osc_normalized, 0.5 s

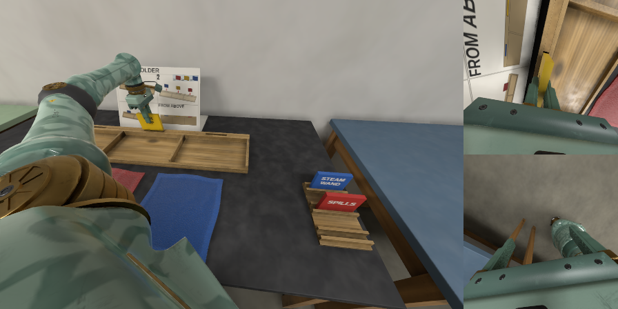R 265 -491 178, -1 0 -100, -100 -2 1, 110. L 339 761 97, 1 -1 -100, -78 -63 0, 11. Base. Head 45 43. Camera 159 58 457, 52 51 -68, 70 -71 0

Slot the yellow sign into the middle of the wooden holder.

[0.000, 0.000, 0.000, 0.000, 0.000, 0.000, -1.00, 0.008, -0.006, -0.165, 0.000, 0.000, 0.000, 1.00, 0.000, 0.000, 0.000, 0.000, 0.000]
